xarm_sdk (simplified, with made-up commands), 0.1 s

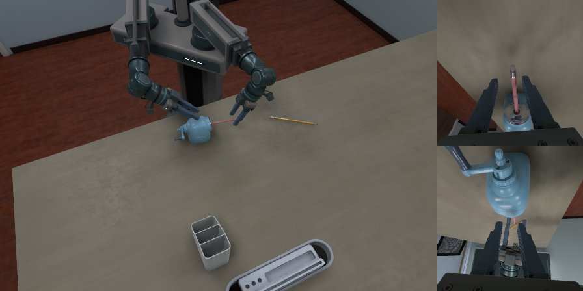R 426 307 129, -36 67 -65, -88 -48 0, 26. L 331 428 64, 14 -36 -92, 78 62 -13, 42. Camera 1070 695 958, -53 -24 -81, -42 91 0
right.set_servo_cartesian([426.3, 306.6, 129.4, -179.8, 49.6, -61.4])
right.set_gripper_position(277)
left.set_servo_cartesian([330.6, 428.2, 63.6, -172.3, 21.3, 131.3])
left.set_gripper_position(441)

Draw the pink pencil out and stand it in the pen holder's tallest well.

right.set_servo_cartesian([432.1, 305.7, 124.4, -180.1, 48.1, -61.6])
left.set_servo_cartesian([335.1, 431.8, 62.3, -173.9, 21.2, 130.7])
